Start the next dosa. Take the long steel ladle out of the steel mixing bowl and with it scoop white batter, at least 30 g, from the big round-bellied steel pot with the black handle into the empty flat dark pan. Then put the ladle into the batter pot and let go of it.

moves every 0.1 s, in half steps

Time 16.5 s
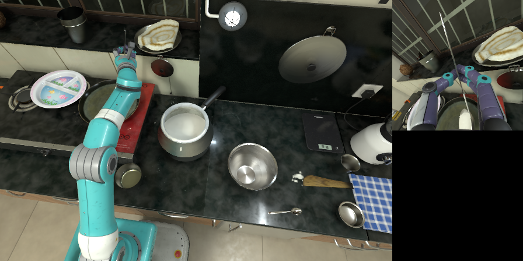C560 R429626413472510596588541521000t500495621i510504622m490507622e438614294

R450480488516484472500
R452482484515486474500
R455484481516486477500
R457488478516486477500i500481490m500471480
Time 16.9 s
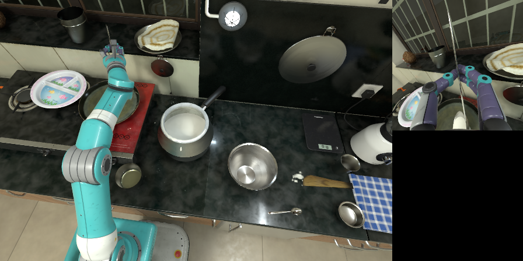C560 R418622410464505593592520535000t500495621i510504622m490506622e435612292

R458490476515488479500
R458490473516488480500
R458492473516486480500
R460494470518486481500
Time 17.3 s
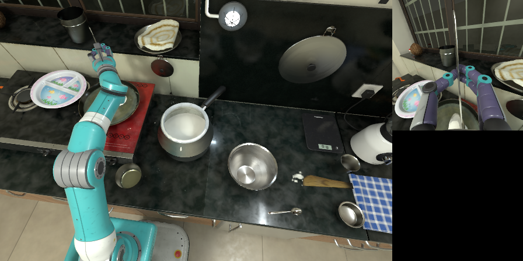C560 R410620405457501590590504543000t500495621i510505623m490505621e433609288

R463498470518486481500i500479489m500473481
R462498467518488481500
R467500467518488481500
R473500472516490484500
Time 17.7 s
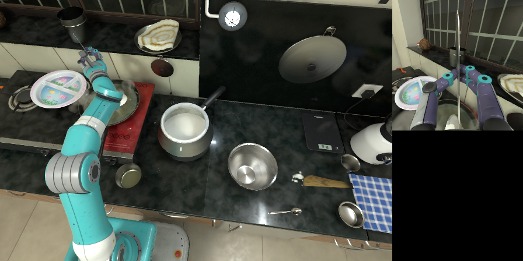C560 R401619398448495585584482551000t500495621i510505623m490505621e432607285

R480500476511492488500i500478487
R487500487506494495500
hold
hold
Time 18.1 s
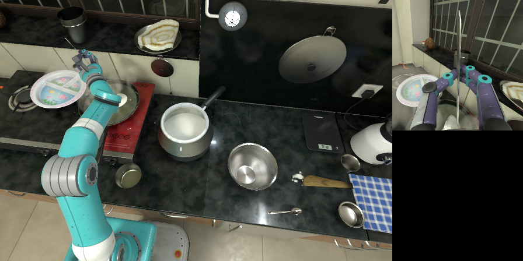C560 R398619394444493583581475553000t500495621i510505623m490505621e432606284

hold
hold
R500500500499500497500
hold
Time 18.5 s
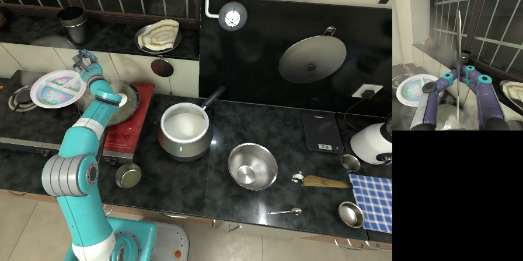C560 R398619394444494583581475553000t500495621i510505623m490505621e432606284

R500500500500500500500
hold
Ri500477486m500474482
hold
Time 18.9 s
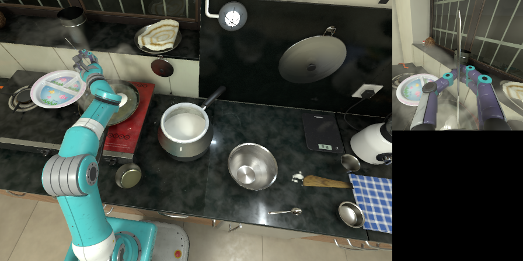C560 R398619394444494583581475553000t500495621i510505623m490505621e432606284

hold
hold
hold
hold
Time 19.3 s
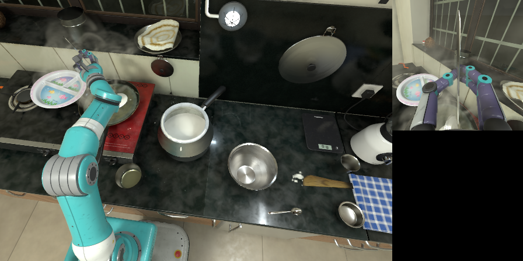C560 R398619394444494583581475553000t500495621i510505623m490505621e432606284

R507498505498500503500
R515496510493500507500
R525494520488500511500
R535492527484500516500
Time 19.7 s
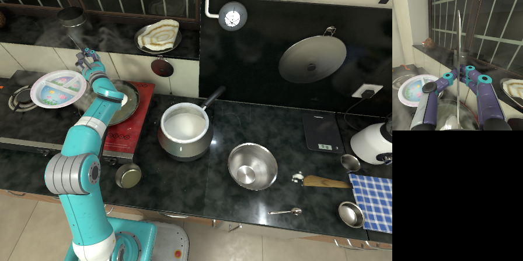C560 R401619397444496583582481554000t500495621i510505623m490505621e433607285

R543492529481502521500t500526482m500475483
R550494529479502524500
R556496528479502524500
R563500529477502523500
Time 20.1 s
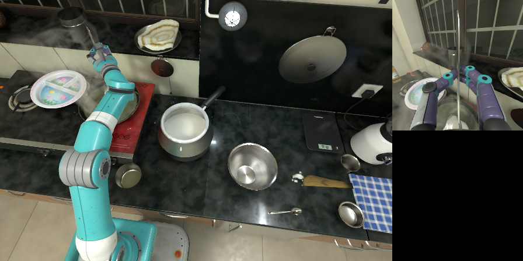C560 R411618403445499584584503555000t500495621i510505623m490505621e437611290

R570502526476504525500
R575502522476506527500
R589502515476508527500
R605502506475510526500
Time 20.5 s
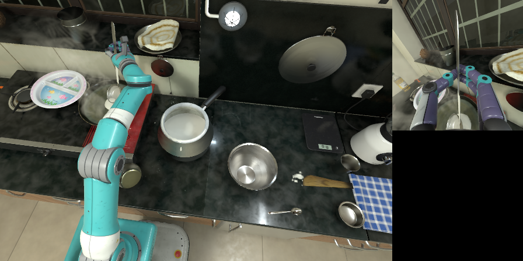C560 R427618408448504585583528549000t500495621i510505623m490505621e443616295

R619504496476512525500
R626504487477512523500
R625504477480512518500
R625502469484514516500
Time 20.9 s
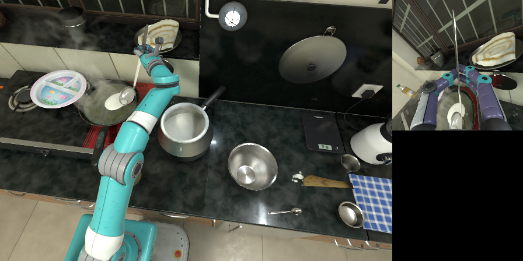C560 R453619405454511588580548536000t500495621i510505623m490505622e454619295

R622502460490514510500
R618502452495514507500
R615500445498514503500
R614500443500514500500
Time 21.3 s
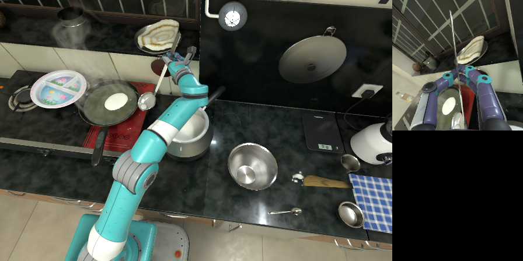C560 R479620396462512592580554526000t500495621i510504622m490505622e463619289

R614502440501514498500
R612504439501512498500
R611506438501512496500
R602512439503512492500
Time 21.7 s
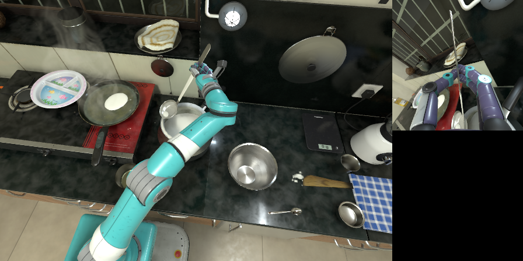C560 R503621383471512595583552518000t500495621i510504622m490505622e472620283

R561532450505508489500
R518554466505504486500
R492570480506502485500
R484582484506500485500
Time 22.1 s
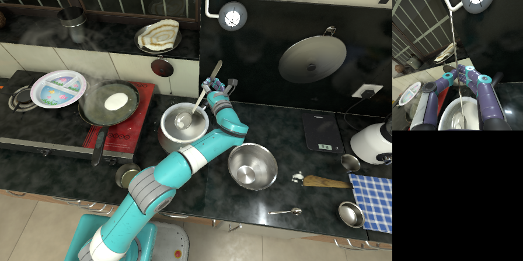C560 R510631375476511597589543517000t500495621i510504622m490505622e473617278

R482590488503500488500
R481596492502498489500i500477486m500474484
R489596498501498491500
R503592502
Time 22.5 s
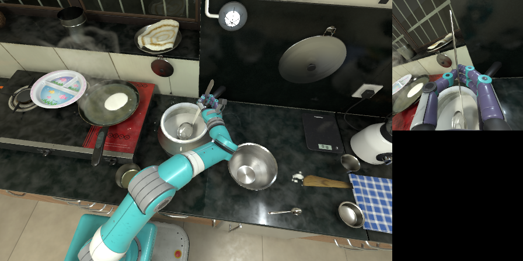C560 R507650373477510597592535518000t500495621i510504622m490506622e474619279

R514576505496500502500
R519560508494500508500t500521487i500482490m500480488
R519542508495500511500t500508496i500493497m500493497
R517528507497500512500t500499500i500501500m500501500
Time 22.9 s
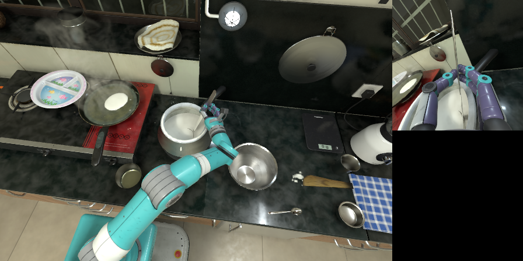C560 R511664374476511596590539518000t500495621i510504623m490506622e479626283

R509514504497500508500t500498500i500502500m500502500
Rt500497500i500503500m500503500
Rt500497500i500504500m500504500
Rt500489500i500512500m500510500
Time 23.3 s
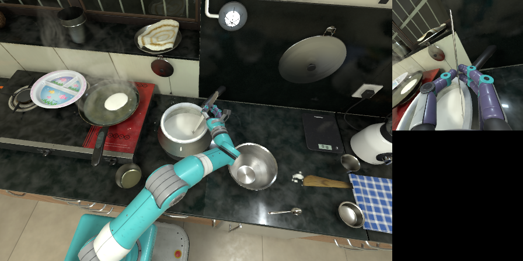C560 R512666375476512596589543517003t500491622i510508623m490509623e480628284

Ri500510500
R500500500
Rt500501500i500499500m500499500
hold
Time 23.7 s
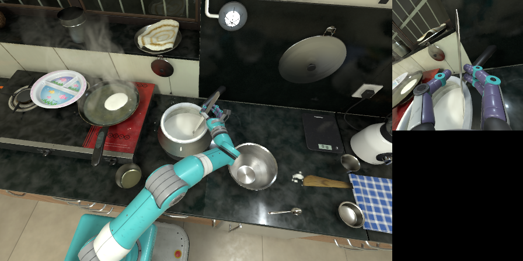C560 R512666375476512596589543517020t500482622i510517623m490517623e480628284

hold
hold
hold
hold
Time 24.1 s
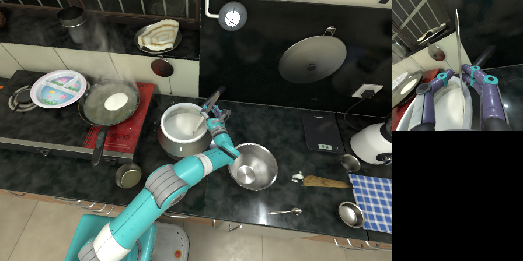C560 R512666375476512596589543517014t500486622i510514623m490514623e480628284

R501500496t500492500i500508500m500508500
R503498488t500484500i500516500m500516500
R508494474t500476500i500524500m500524500
R512486455t500479500i500521500m500521500
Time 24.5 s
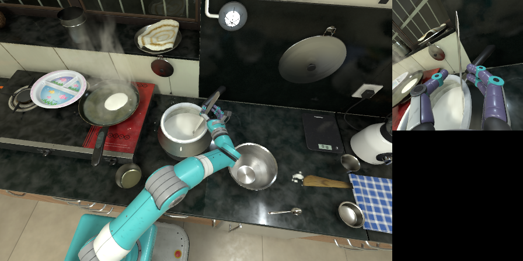C560 R513665372476512596589543517039t500473622i510526623m490526623e481627282

R513472441
R515450440m500507500
R513434446i500503500
R511424459
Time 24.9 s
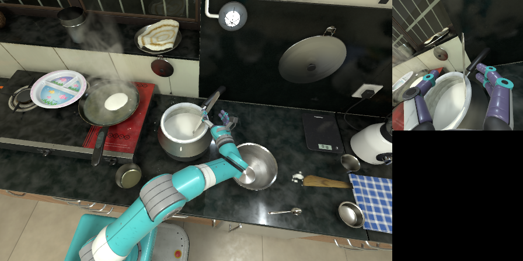C560 R515656360476512596589542517066t500459622i510539623m490540623e479620274

R506434473
R503462488
hold
hold
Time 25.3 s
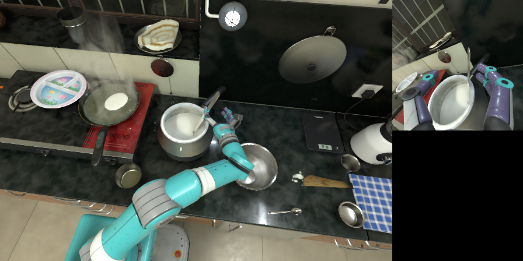C560 R516647356476512596589542517067t500459622i510540623m490540623e477616271

hold
hold
hold
hold
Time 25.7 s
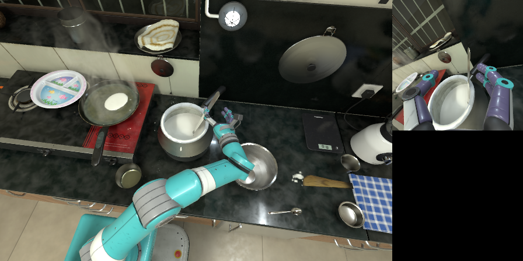C560 R516647356476512596589543517067t500459622i510540623m490540623e477616271

hold
hold
hold
hold
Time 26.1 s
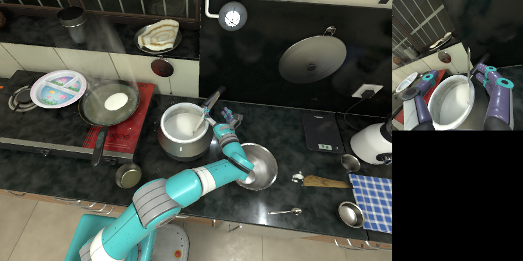C560 R516647356476512596589543517067t500459622i510540623m490540623e477616271

hold
hold
hold
hold
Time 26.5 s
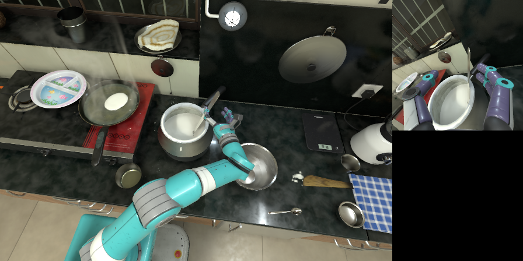C560 R516647356476512596589543517067t500459622i510540623m490540623e477616271

hold
hold
hold
hold
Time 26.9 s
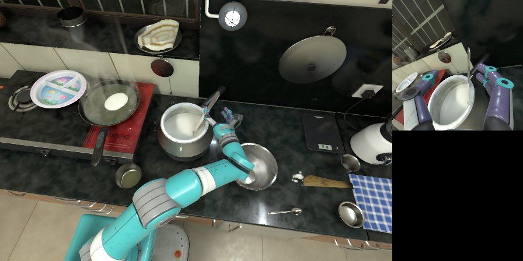C560 R516647356476512596589543517067t500459622i510540623m490540623e477616271

done
